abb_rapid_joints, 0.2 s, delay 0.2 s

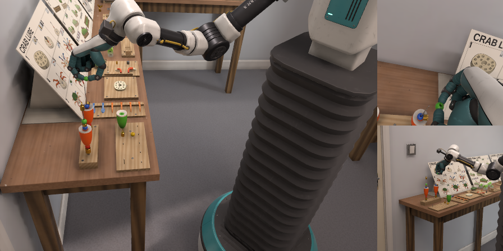R joints 25 28 88 6 -81 56, 553 -464 202, 21 15 -97, 57 -82 0, 2, tips 18 33 106, 18 57 108, 7 43 68, -10 41 61, -21 40 55. Torso joints 449. Base. Camera 949 247 691, -61 -49 -62, -69 72 10
MoveAbsJ [25.4,27.9,88.1,5.7,-80.6,56.4], vmax, fine, tool0;
g_MoveTo 1.9;
Set_thumb [17.6,33.5,106.2];
Set_index [18.3,57.4,108.3];
Set_middle [6.6,43.3,67.7];
Set_ring [-9.6,41.0,60.6];
Set_little [-21.4,40.0,54.7];
Set_torso [449.2];
Set_base [0.0,0.0,0.0];

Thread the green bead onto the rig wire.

MoveAbsJ [26.1,26.8,86.8,4.6,-79.9,56.1], vmax, fine, tool0;
g_MoveTo 0.6;
Set_thumb [17.9,35.5,105.3];
Set_index [19.1,53.9,106.7];
Set_middle [6.5,43.3,67.6];
Set_ring [-9.6,40.6,60.7];
Set_little [-21.2,40.0,55.0];
Set_base [0.2,0.1,0.0];
